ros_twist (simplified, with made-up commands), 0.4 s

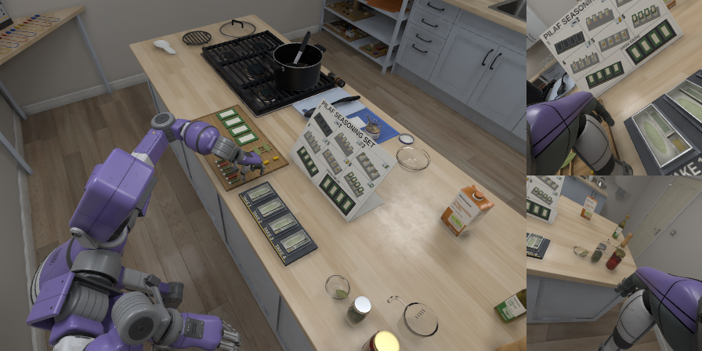R 414 -270 1170, 0 0 -100, 100 0 0, 96, tips 15 -12 123, 21 106 124, 4 106 125, -13 107 122. L 491 381 977, -1 0 -100, -87 -50 1, 45, tips 16 -5 125, 15 -87 125, 6 -44 74, -10 -40 66. Base. Camera 539 -464 1953, 0 66 -75, 100 0 0

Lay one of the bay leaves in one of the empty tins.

right_twist: {linear: {x: 0.000, y: 0.000, z: 0.000}, angular: {x: 0.00, y: 0.00, z: 0.00}}
right_gripper: {position: 0.096}
right_thumb: {thumb_x: 0.000, thumb_y: 0.000, thumb_z: 0.000}
right_index: {index_x: 0.000, index_y: 0.000, index_z: 0.000}
right_middle: {middle_x: 0.000, middle_y: 0.000, middle_z: 0.000}
right_ring: {ring_x: 0.000, ring_y: 0.000, ring_z: 0.000}
left_twist: {linear: {x: -0.102, y: 0.202, z: -0.002}, angular: {x: 0.00, y: 0.00, z: 0.00}}
left_gripper: {position: 0.022}
left_thumb: {thumb_x: -0.001, thumb_y: -0.032, thumb_z: 0.000}
left_index: {index_x: -0.001, index_y: 0.031, index_z: 0.000}
left_middle: {middle_x: 0.000, middle_y: 0.000, middle_z: 0.000}
left_ring: {ring_x: 0.000, ring_y: 0.000, ring_z: 0.000}
cmd_vel: {linear: {x: 0.000, y: 0.000}, angular: {z: 0.000}}
